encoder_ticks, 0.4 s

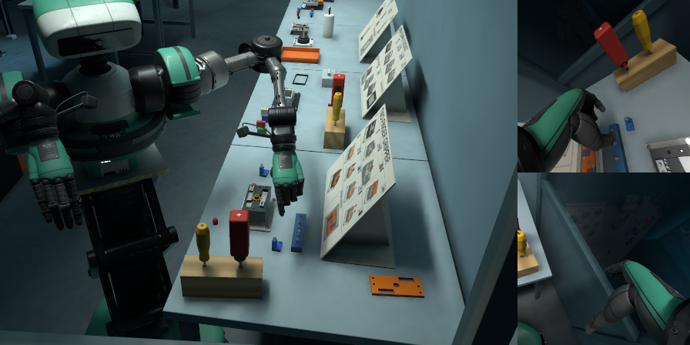R joints 87 57 -53 141 -106 106 -106, 358 -138 299, 0 0 -100, 100 1 0, 96, tips 15 -12 123, 21 106 124, 4 106 125, -13 107 122, -28 104 102. L joints 83 109 -87 134 83 -45 4, 364 345 139, 1 3 -100, -92 38 0, 29, tips 15 -16 124, 15 -77 125, 6 -43 74, -10 -40 66, -22 -39 59. Torso joints 297. Base. Camera 1209 -144 883, -74 37 -55, 45 89 0
3035,2692,1440,3650,837,3250,841,96,15,-12,123,21,106,124,4,106,125,-13,107,122,-28,104,102,2993,3288,1054,3574,2990,1537,2097,29,15,-16,124,15,-77,125,6,-43,74,-10,-40,66,-22,-39,59,297,0,0,2048

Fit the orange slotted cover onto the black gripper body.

3034,2693,1440,3650,837,3250,841,96,15,-12,123,21,106,124,4,106,125,-13,107,122,-28,104,102,2973,3131,1077,3453,2790,1477,2426,29,15,-16,124,15,-78,125,6,-43,74,-10,-40,65,-22,-39,59,297,0,0,2048
